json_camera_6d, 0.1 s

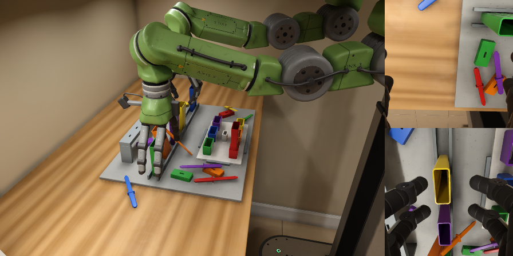R -31 -101 1023, 2 87 49, 97 10 -22, 43, tips 18 -29 146, 18 30 146, -18 30 147, -18 -30 147. L -76 56 733, 1 87 49, 24 -48 85, 126, tips 18 74 147, 18 -74 147, -18 -74 147, -18 74 147. Base. Camera 549, 0 -87 -49
{"right": {"position": [-0.031, -0.101, 1.023], "rotation": [0.240, -0.479, 0.845, 0.971, 0.104, -0.217], "gripper": 0.043, "thumb": [0.018, -0.029, 0.146], "index": [0.018, 0.030, 0.146], "middle": [-0.018, 0.030, 0.147], "ring": [-0.018, -0.030, 0.147]}, "left": {"position": [-0.076, 0.056, 0.733], "rotation": [-0.972, -0.112, 0.209, 0.236, -0.477, 0.846], "gripper": 0.126, "thumb": [0.018, 0.074, 0.147], "index": [0.018, -0.074, 0.147], "middle": [-0.018, -0.074, 0.147], "ring": [-0.018, 0.074, 0.147]}, "base": [0.000, 0.000, 0.000]}

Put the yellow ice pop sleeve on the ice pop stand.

{"right": {"position": [-0.036, -0.101, 1.030], "rotation": [0.240, -0.479, 0.844, 0.971, 0.113, -0.212], "gripper": 0.044, "thumb": [0.018, -0.030, 0.146], "index": [0.018, 0.030, 0.146], "middle": [-0.018, 0.030, 0.147], "ring": [-0.018, -0.030, 0.147]}, "left": {"position": [-0.076, 0.056, 0.733], "rotation": [-0.972, -0.110, 0.209, 0.236, -0.477, 0.847], "gripper": 0.126, "thumb": [0.018, 0.074, 0.147], "index": [0.018, -0.074, 0.147], "middle": [-0.018, -0.074, 0.147], "ring": [-0.018, 0.074, 0.147]}, "base": [0.000, 0.000, 0.000]}
